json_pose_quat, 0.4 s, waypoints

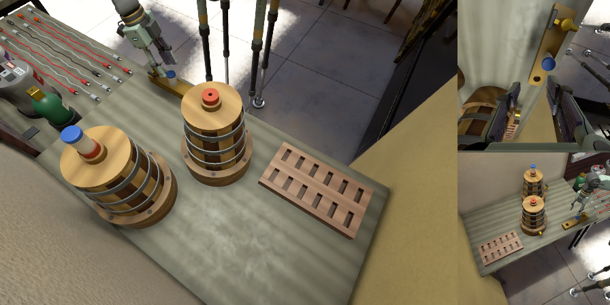R 577 -15 147, -3 30 -96, -99 -12 -1, 50. Base. Camera 1010 405 652, -41 -19 -89, -41 91 -1
{"arm": {"position": [0.577, -0.015, 0.147], "rotation": [0.102, -0.740, 0.655, 0.110], "gripper": 0.050}, "base": [0.000, 0.000, 0.000]}

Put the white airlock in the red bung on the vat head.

{"arm": {"position": [0.546, -0.048, 0.109], "rotation": [0.117, -0.726, 0.665, 0.129]}}
